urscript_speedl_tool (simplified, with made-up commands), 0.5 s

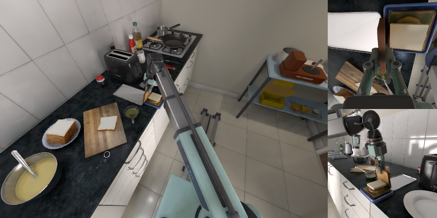R -102 557 610, -25 96 11, 87 27 -41, 12. Base. Camera 669, 0 78 62, 100 0 0

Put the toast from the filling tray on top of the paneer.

speedl(in_tool([-0.003, -0.035, -0.089, -0.51, -0.07, -0.53]), a=5)
rq_move(225)
set_base([0.000, 0.000, 0.000])
